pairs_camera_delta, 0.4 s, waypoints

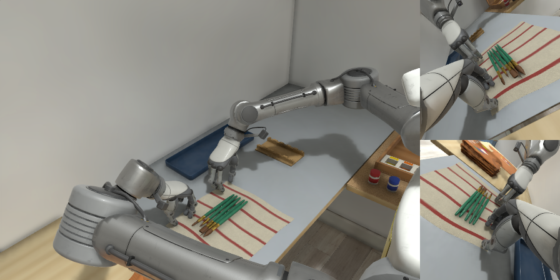R 49 138 1123, 5 84 54, -70 42 -58, 34, tips 14 24 134, 26 75 136, 7 75 135, -11 43 71. L -82 225 1017, 5 84 53, -69 41 -59, 32, tips 15 -27 134, 26 -75 135, 7 -75 135, -11 -43 71. Base. Camera 747, -5 -84 -54

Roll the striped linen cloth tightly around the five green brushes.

R: position x=+0 y=+6 z=+4 grip=-3 thumb thumb_x=+0 thumb_y=+3 thumb_z=-1 index index_x=+0 index_y=-3 index_z=-1 middle middle_x=-1 middle_y=-3 middle_z=-1 ring ring_x=+0 ring_y=+0 ring_z=+0 | L: position x=+0 y=+1 z=+0 rotation rx=-0.1 ry=+0.0 rz=+0.1 grip=+2 thumb thumb_x=+0 thumb_y=+0 thumb_z=+0 index index_x=+0 index_y=-1 index_z=+0 middle middle_x=+0 middle_y=+0 middle_z=+1 ring ring_x=+0 ring_y=+0 ring_z=+0 | base forward=+0 left=+0 turn_left=+0.0
